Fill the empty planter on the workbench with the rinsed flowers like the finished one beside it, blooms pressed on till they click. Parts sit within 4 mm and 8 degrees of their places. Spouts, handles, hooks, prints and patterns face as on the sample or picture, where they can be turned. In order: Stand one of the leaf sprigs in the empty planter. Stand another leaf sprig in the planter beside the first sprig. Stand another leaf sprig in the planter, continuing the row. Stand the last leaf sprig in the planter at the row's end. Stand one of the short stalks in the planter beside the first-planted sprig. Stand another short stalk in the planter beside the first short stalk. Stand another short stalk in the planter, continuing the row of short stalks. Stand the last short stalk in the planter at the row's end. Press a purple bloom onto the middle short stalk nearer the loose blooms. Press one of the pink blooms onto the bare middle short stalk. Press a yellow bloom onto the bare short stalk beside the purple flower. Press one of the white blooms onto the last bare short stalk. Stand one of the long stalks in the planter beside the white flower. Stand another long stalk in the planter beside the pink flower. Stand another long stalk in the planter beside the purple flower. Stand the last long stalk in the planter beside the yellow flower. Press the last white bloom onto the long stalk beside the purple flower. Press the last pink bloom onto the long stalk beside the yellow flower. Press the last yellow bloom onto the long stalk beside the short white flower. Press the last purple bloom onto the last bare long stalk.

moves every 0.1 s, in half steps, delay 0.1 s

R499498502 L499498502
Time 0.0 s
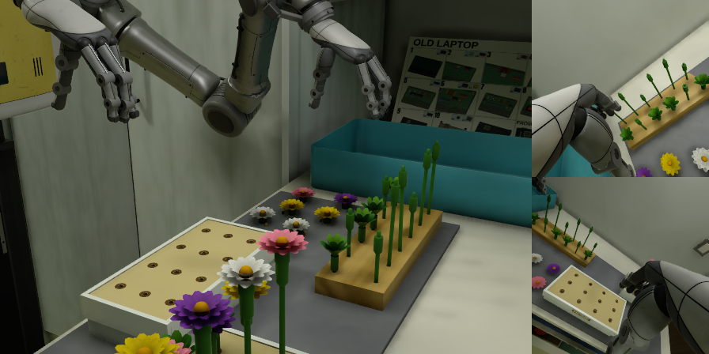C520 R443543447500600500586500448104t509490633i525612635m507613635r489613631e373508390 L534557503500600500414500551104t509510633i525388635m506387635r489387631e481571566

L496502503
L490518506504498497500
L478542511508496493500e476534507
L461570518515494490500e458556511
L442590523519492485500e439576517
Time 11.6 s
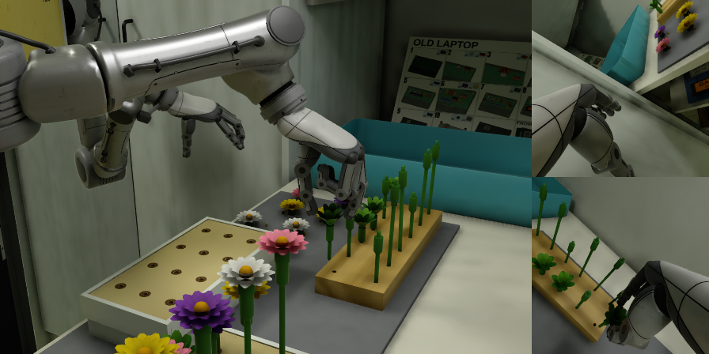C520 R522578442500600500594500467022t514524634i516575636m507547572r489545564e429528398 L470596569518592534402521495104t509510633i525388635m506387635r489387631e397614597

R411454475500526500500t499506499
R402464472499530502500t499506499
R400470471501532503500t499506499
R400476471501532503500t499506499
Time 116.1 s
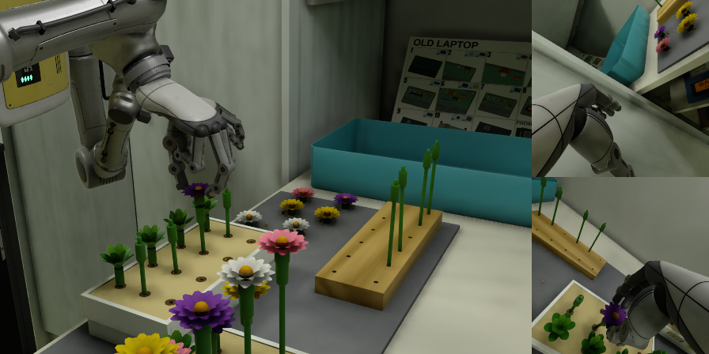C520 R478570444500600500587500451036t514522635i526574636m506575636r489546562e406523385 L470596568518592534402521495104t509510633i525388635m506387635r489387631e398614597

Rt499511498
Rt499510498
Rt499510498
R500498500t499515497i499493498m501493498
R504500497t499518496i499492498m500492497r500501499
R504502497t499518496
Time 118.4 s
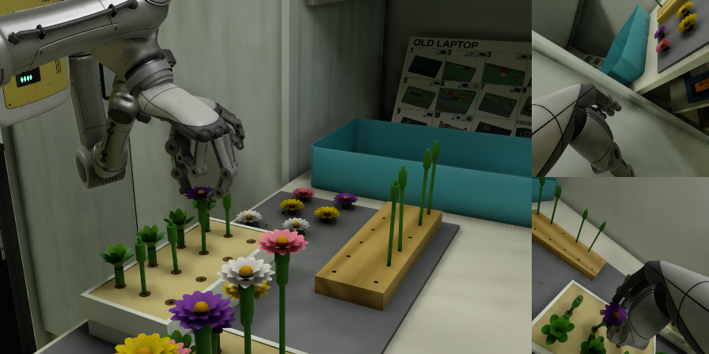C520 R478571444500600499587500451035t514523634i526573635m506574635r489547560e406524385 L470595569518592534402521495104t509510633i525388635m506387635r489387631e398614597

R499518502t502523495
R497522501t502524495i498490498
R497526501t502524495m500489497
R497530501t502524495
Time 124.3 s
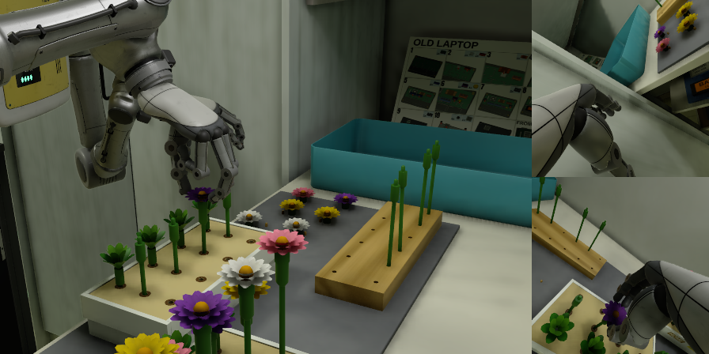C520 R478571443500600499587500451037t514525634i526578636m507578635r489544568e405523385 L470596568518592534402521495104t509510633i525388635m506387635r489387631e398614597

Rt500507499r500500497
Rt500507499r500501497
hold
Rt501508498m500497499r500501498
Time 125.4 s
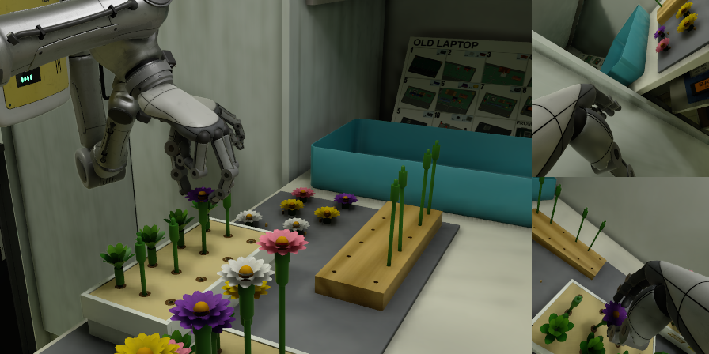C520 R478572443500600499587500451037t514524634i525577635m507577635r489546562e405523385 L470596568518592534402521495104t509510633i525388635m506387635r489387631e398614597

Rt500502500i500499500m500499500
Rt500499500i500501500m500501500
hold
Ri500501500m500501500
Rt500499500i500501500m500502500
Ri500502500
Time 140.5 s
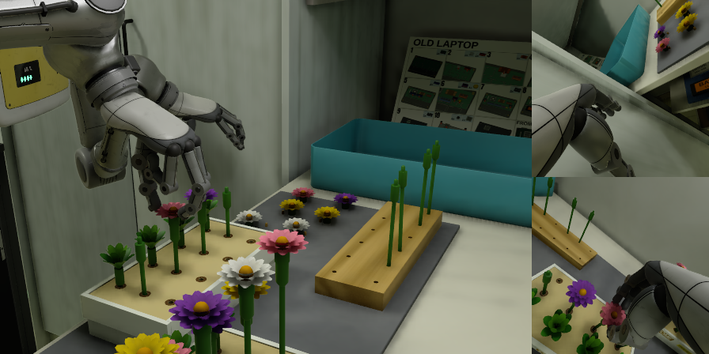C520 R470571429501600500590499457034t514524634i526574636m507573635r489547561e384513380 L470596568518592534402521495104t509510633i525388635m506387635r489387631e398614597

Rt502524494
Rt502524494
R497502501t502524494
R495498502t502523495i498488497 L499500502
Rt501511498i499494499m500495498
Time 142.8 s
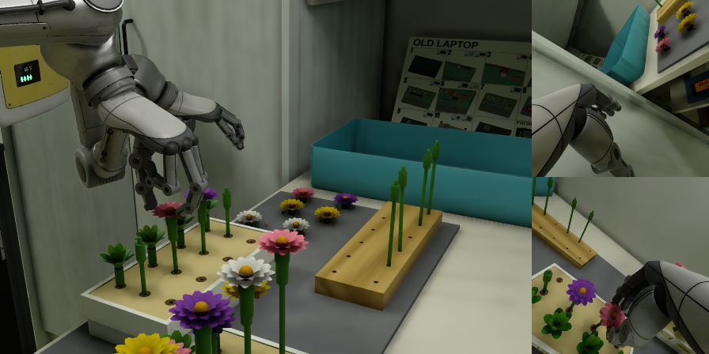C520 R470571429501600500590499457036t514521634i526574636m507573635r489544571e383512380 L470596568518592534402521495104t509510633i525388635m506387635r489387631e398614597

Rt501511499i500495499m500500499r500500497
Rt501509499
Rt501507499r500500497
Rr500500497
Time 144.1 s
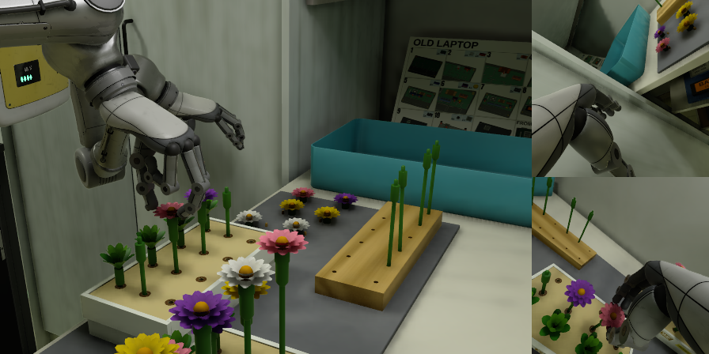C520 R470571428501600500590499457038t514520634i526575636m507574635r489544565e383513380 L470596568518592534402521495104t509510633i525388635m506387635r489387631e398614597

Rt500499500i500501500m500502500
Rt500497500i500503500m500503500
hold
hold
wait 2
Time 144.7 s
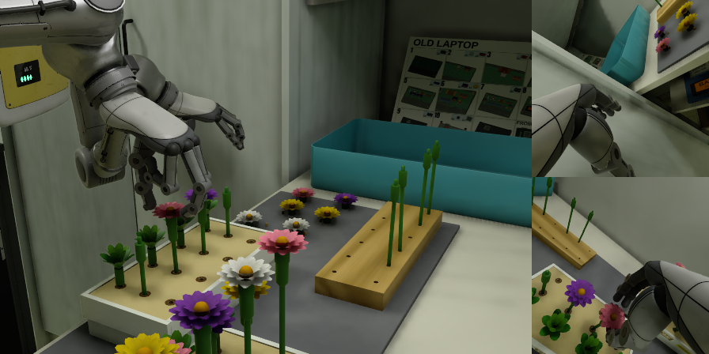C520 R470571428501600500590499457044t513518634i526578636m507577635r489544565e383513380 L470596568518592534402521495104t509510633i525388635m506387635r489387631e398614597

hold
Rt501504500i499496499m500498500r500500506
Rt501506500i499493499m500496500
Rt501506500i500494500m500496500
Rt500501500i500501500m500496500
Rm500495500
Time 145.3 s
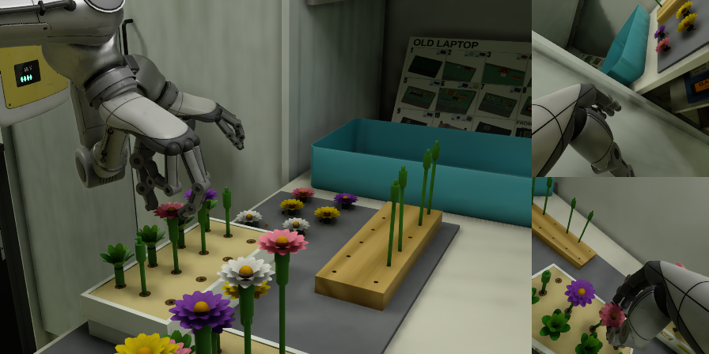C520 R470571429501600500590499457037t514521634i526574635m507574635r489544571e383513380 L470596568518592534402521495104t509510633i525388635m506387635r489387631e398614597

Rm500498500
Rt501506499i500496499r500500499
Rt501508499i500495500r500500497
Rt501506499i500496500
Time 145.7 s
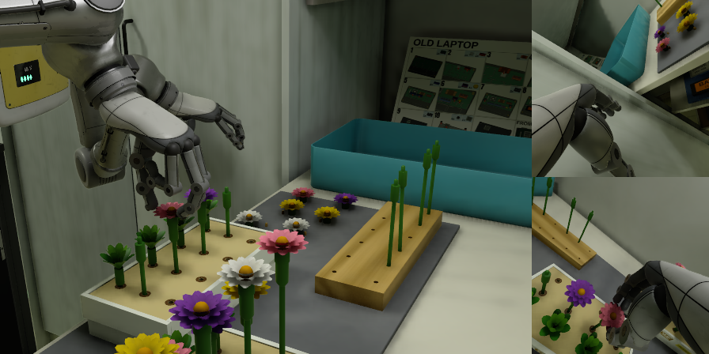C520 R470571428501600500590499457036t514521634i526574635m507573636r489544571e383513380 L470596568518592534402521495104t509510633i525388635m506387635r489387631e398614597

Ri500498500r500500497
Rm499498499r500500497
Rt500506500i499497500
Rr500501498
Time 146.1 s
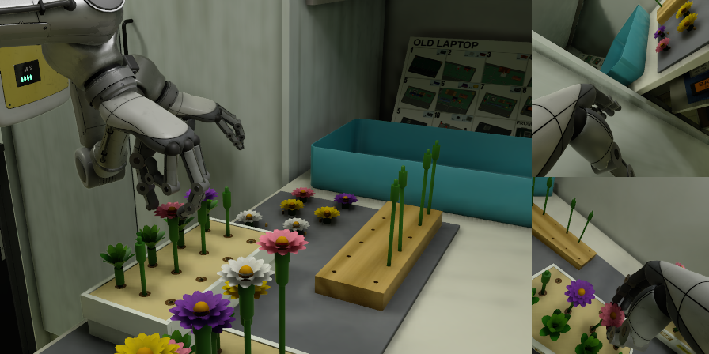C520 R470571428501600500590499457035t514522634i526574635m507573635r489544567e383513380 L470596568518592534402521495104t509510633i525388635m506387635r489387631e398614597

Ri499497499r500501498
R497498501t500506499i500496499
Rt500505499i500497499
Rt500501500i500499500m500499500r500500501
Rt500499500i500501500m500501500
hold
Rt500499500i500502500m500502500
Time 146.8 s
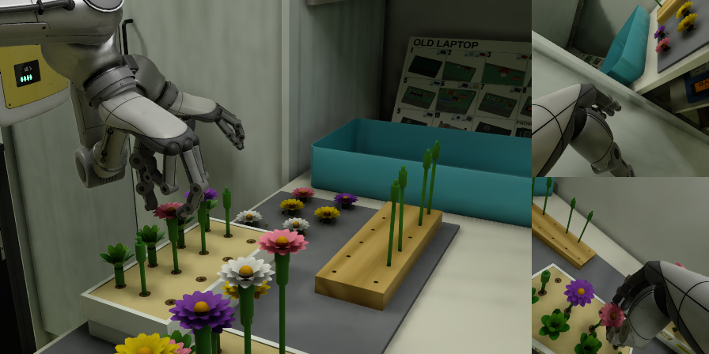C520 R470571428501600500590499457037t514521634i526574636m506573635r489545565e383512380 L470596568518592534402521495104t509510633i525388635m506387635r489387631e398614597

Rt500499500
Rt499496500i500504500m500504500
Rm500504500
hold
hold
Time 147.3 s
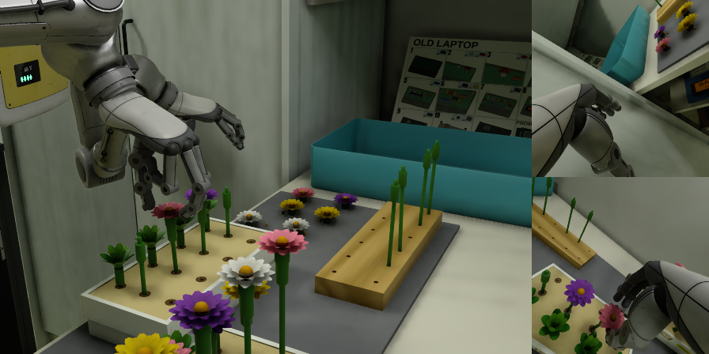C520 R470571428501600500590499457045t513517634i526578636m507578635r489545565e383512380 L470596568518592534402521495104t509510633i525388635m506387635r489387631e398614597

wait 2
Rt501505500i500497500m500498500r500499506
R501500503t501508500i500494500m500495500
Rm500495500
Rt501506500i500494500m500495500
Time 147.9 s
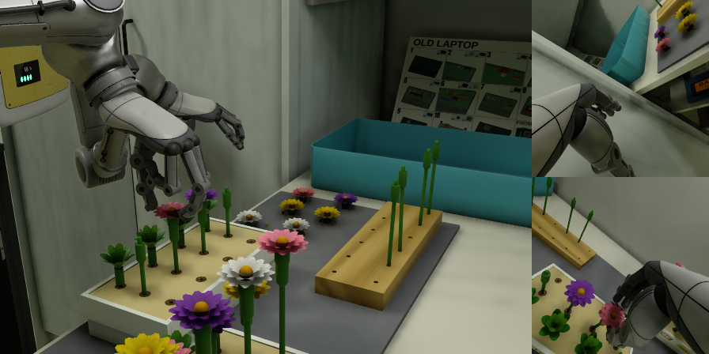C520 R470571428501600500590499457037t514522635i526575636m507574635r489544571e383513380 L470596568518592534402521495104t509510633i525388635m506387635r489387631e398614597

Rt500501500i500499500m500495500
Rt500504499i499497499m500499499
Rt501509498i499496499m500498499r500500498
R498498504t501511498r500500497
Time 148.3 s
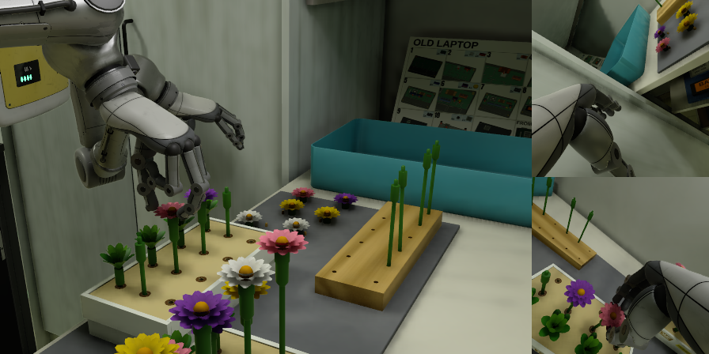C520 R470571428501600500590499457036t514521635i526574636m507573635r489544571e383513380 L470596568518592534402521495104t509510633i525388635m506387635r489387631e398614597

Rt501507499i500497499r500500498
Rt500501500i500498500m500499500r500500501
Rt500498500i500499500m500500499r500500502
Ri500501500m500501500r500500502
R498498504t500499500
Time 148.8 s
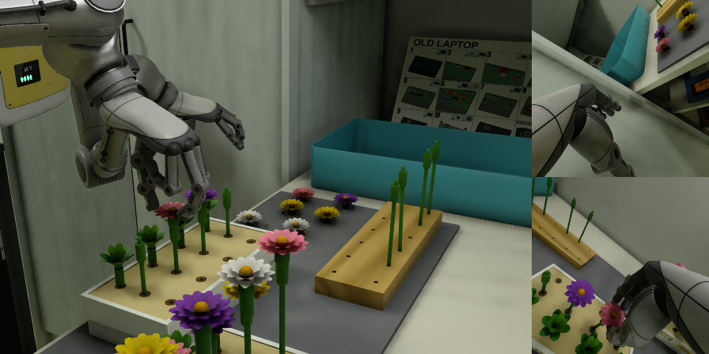C520 R470571429501600500590499457037t514521634i526575636m507573635r489544570e383513380 L470596568518592534402521495104t509510633i525388635m506387635r489387631e398614597

Rt500499500i500502500m500502500
Rm500501500
Rm500501500
Rt500501500i500502500m500503500
Rt500503500
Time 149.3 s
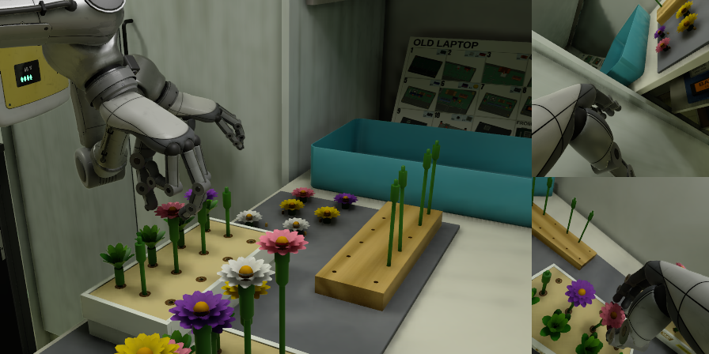C520 R470571429501600500590499457040t513520634i526577636m507575635r489544571e383513380 L470596568518592534402521495104t509510633i525388635m506387635r489387631e398614597

Rt501504500m500502500
hold
hold
Ri500499500
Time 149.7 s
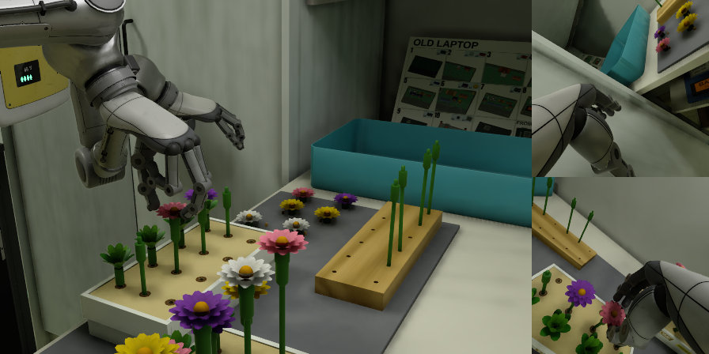C520 R470571429501600500590499457039t514523634i526578636m507578635r489544571e383513380 L470596568518592534402521495104t509510633i525388635m506387635r489387631e398614597

hold
R496498503
hold
R496496503i499500499
R496496503
R496498503
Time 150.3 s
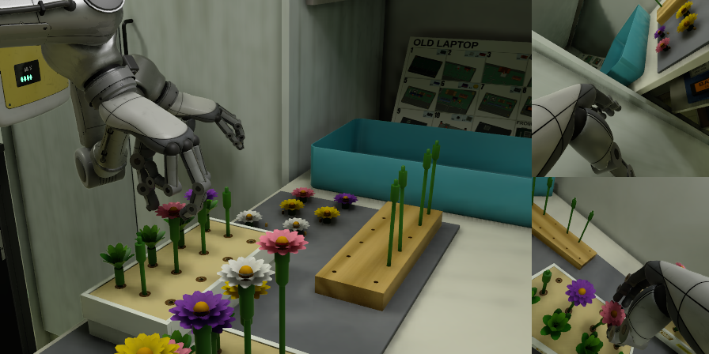C520 R470571429501600500590499457039t514523634i526578636m507578635r489544571e383513380 L470596568518592534402521495104t509510633i525388635m506387635r489387631e398614597

Ri500499500
hold
R501498503
hold
hold
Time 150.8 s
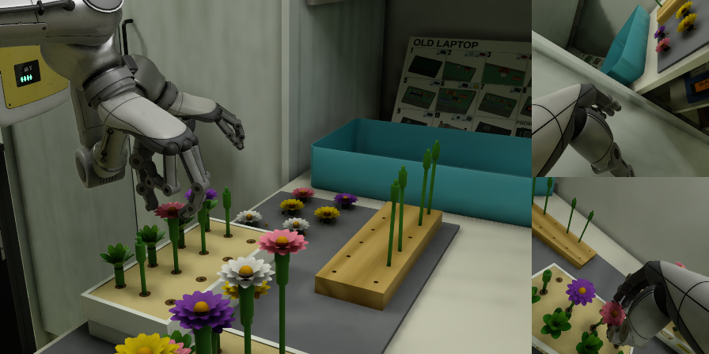C520 R470571429501600500590499457039t514523634i525578635m507578635r489544571e383513380 L470596568518592534402521495104t509510633i525388635m506387635r489387631e398614597

hold
Rt500499500i500502500m500502500
Rt500498500
hold
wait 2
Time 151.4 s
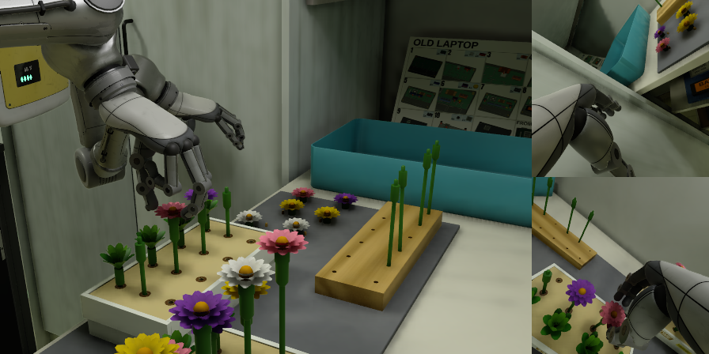C520 R470571429501600500590499457042t514522634i525580635m507580635r489544571e383513380 L470596568518592534402521495104t509510633i525388635m506387635r489387631e398614597

R499494502
R499492502t500499500i500501500m500501500
R499488502t499496500i500504500m500504500
R496484503m500504500
R496480503
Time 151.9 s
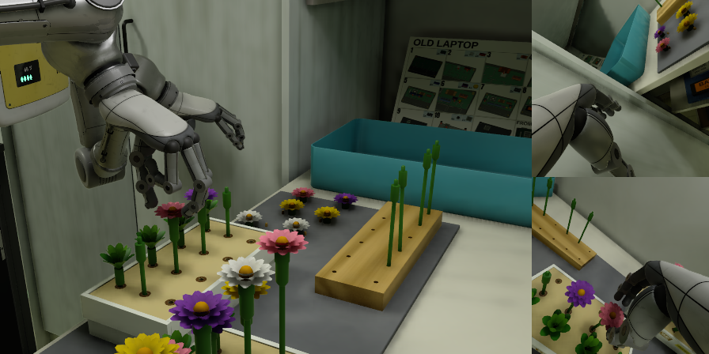C520 R470570429501600500590499457045t514520634i525581635m507581635r489544571e383512380 L470596568518592534402521495104t509510633i525388635m506387635r489387631e397614597

R498476504
R504462509
R514450521t500499500i500501500m500501500
R534464546t500498500i500502500m500502500
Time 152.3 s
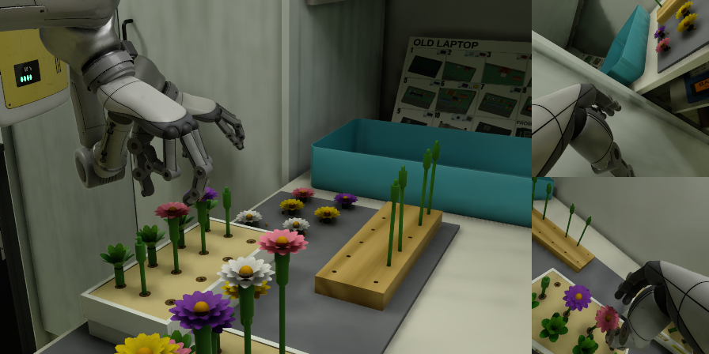C520 R471563429501600500590499457050t513518634i525584635m507584635r489544571e385510380 L470596568518592534402521495104t509510633i525388635m506387635r489387631e397614597

R553488570500498500500
R563510582
R564518584500498500500
R560522582
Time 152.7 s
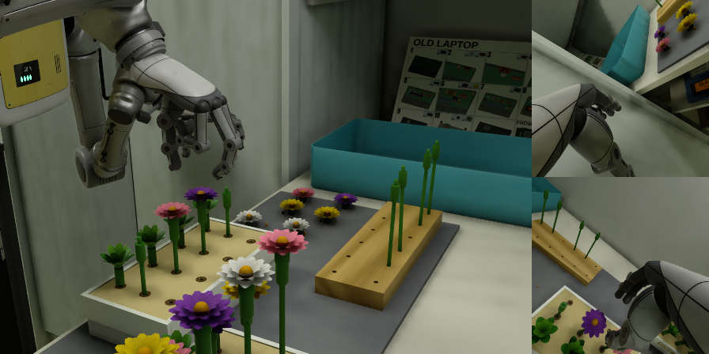C520 R480561441501600500590499457054t513516634i525586635m507586635r489544571e402518384 L470596568518592534402521495104t509510633i525388635m506387635r489387631e398614597

R558524581498496499500
R561528581
R561532581
R559534580501498498500
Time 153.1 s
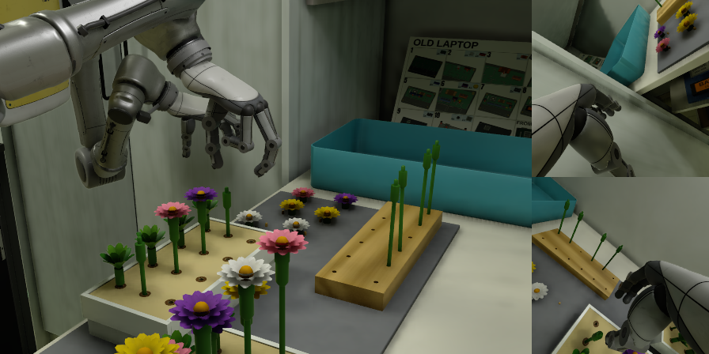C520 R493567457500600500591500459054t513516634i525586635m507586635r489544571e424526394 L470596568518592534402521495104t509510633i525388635m506387635r489387631e397614597

R560534578
R560536578501498498500
R559538577e561538572
R557538576501498498500
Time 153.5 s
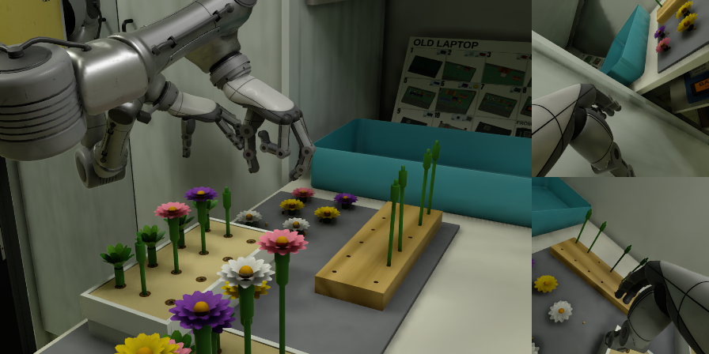C520 R506575474500600500592500460054t513516634i525586635m507586635r489544571e440532408 L470596569518592534402521495104t509510633i525388635m506387635r489387631e397614597

R557542576501496498500
R558544574
R555546571
R548544562499498497500
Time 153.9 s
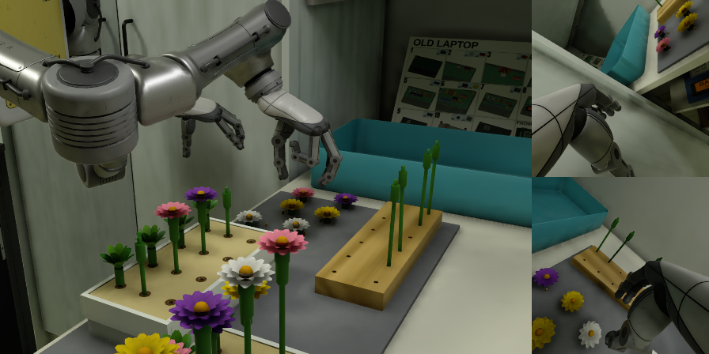C520 R518584489499600500592500462054t513516634i525586635m507586635r489544571e451538423 L470596569518592534402521495104t509510633i525388635m506387635r489387631e397614597

R540542551e523528558
R528536536501498498500
R518528521
R509518509
